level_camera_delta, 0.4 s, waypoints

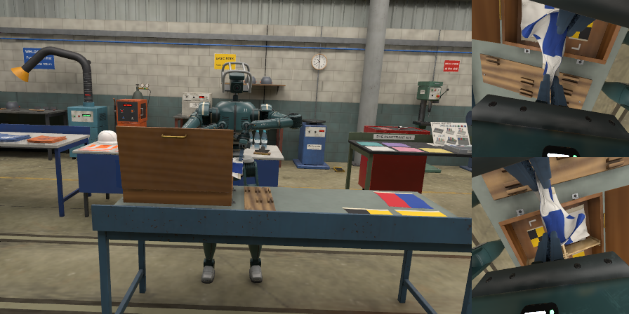R -49 455 2126, 11 96 -25, -5 -24 -97, 4. L 42 450 2117, -15 96 -25, 6 26 96, 5. Base. Camera 663, 1 20 98, 100 -3 0

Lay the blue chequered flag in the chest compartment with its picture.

R500500500500500501496 L501500500500500500495 B500434501
